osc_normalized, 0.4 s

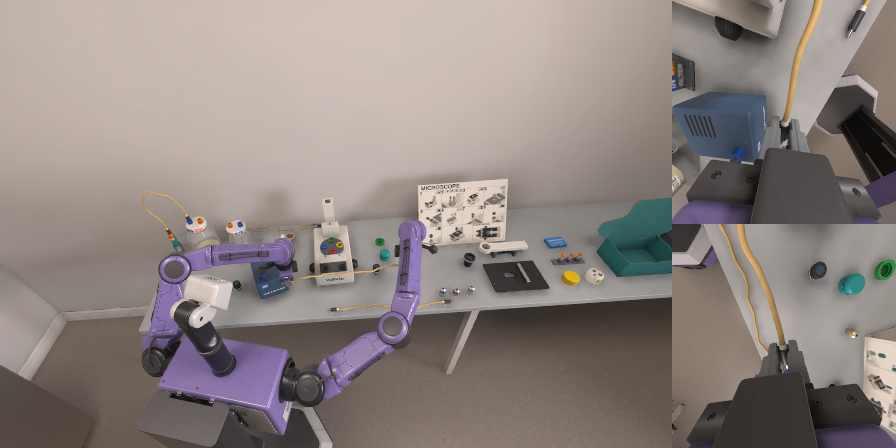R 568 -490 190, 10 6 -99, 98 16 11, 14. L 456 -43 148, 10 7 -99, -91 -39 -12, 14. Base. Camera -266 -447 1185, 71 18 -68, 20 -98 -6

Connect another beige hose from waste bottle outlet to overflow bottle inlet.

[0.052, 0.366, 0.399, 0.300, -0.095, -0.178, 0.99, 0.106, 0.134, 0.446, -0.112, -0.241, 0.213, 0.99, 0.000, 0.000, 0.000]
